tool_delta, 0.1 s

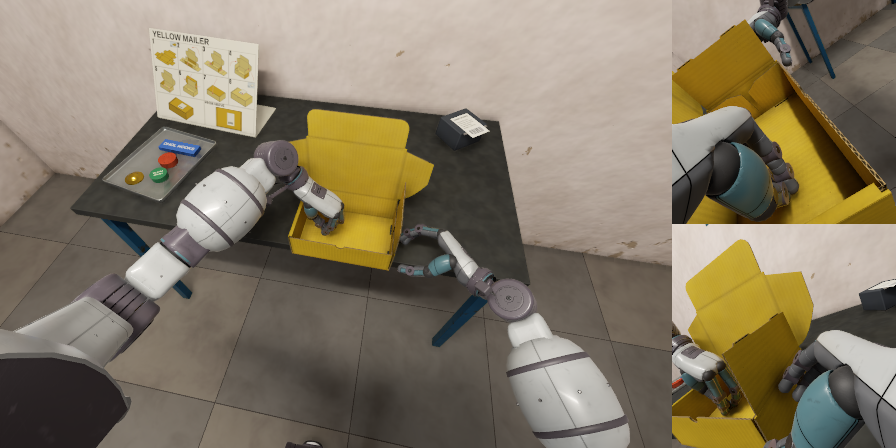R 175 669 391, -84 50 21, 14 -17 98, 60, tips 21 18 153, 30 98 154, 6 98 154. L -31 717 501, 0 100 1, -98 0 21, 0, tips 18 -56 151, 31 -59 153, 5 -63 153. Base. Head 11 54. Camera 1519, 0 81 58, 100 0 0

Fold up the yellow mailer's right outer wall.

R501509497502495482501t500500500i500500500m500500500 L501498514501501500500t507471486i497517491m502509496 B500500500
